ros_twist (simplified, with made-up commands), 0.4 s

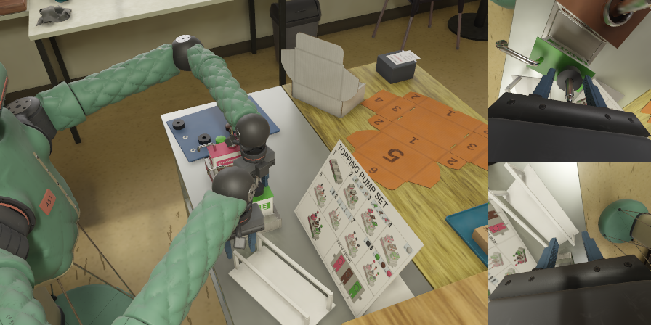R 640 -300 201, 0 0 -100, -99 -17 0, 46. L 720 -47 138, 0 0 -100, 89 46 0, 54. Camera 597 -959 1082, 8 73 -68, 99 -16 -6

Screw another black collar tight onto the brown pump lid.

right_twist: {linear: {x: 0.000, y: 0.000, z: 0.000}, angular: {x: 0.00, y: 0.00, z: 0.00}}
right_gripper: {position: 0.046}
left_twist: {linear: {x: -0.002, y: 0.003, z: 0.050}, angular: {x: 0.00, y: 0.00, z: 0.00}}
left_gripper: {position: 0.054}
